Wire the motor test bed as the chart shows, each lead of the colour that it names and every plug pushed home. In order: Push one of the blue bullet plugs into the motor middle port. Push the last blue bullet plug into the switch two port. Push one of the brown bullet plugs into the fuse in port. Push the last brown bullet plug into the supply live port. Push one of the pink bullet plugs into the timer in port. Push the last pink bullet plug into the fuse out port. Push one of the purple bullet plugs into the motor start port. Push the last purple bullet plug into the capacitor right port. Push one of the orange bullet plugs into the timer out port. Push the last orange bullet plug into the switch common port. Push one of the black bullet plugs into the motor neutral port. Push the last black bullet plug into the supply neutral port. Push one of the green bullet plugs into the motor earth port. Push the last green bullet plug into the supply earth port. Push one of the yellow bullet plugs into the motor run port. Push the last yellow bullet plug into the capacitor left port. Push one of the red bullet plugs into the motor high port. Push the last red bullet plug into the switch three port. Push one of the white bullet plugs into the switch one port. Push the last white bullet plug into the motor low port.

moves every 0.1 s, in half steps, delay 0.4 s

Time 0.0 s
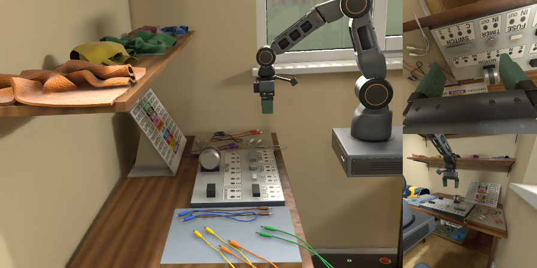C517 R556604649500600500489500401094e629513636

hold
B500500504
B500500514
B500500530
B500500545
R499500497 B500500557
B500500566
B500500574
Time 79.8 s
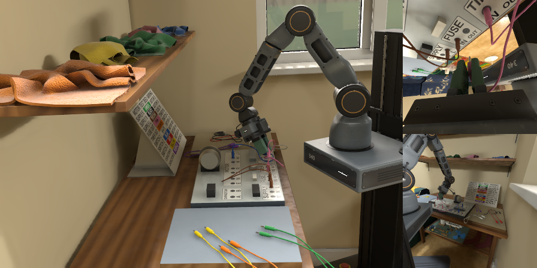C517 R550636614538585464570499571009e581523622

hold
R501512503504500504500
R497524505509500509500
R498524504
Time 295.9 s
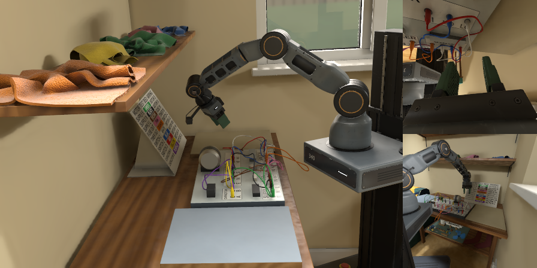C517 R515621671549584522457501590047e563543634

hold
hold
hold
hold
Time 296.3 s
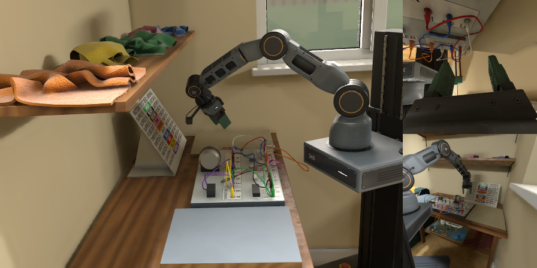C517 R515621671549584523457501590060e562543634

hold
hold
hold
hold
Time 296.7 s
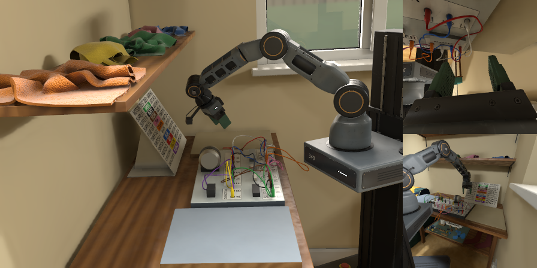C517 R515621671549584523457501590060e562543634

hold
hold
hold
hold
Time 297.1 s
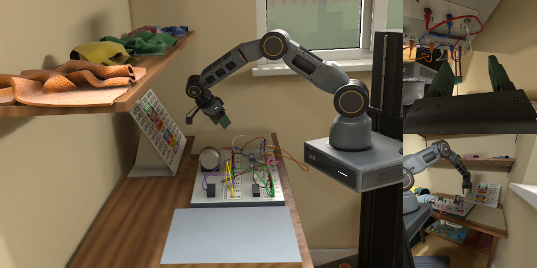C517 R515621671549584523457501590060e562543634

done
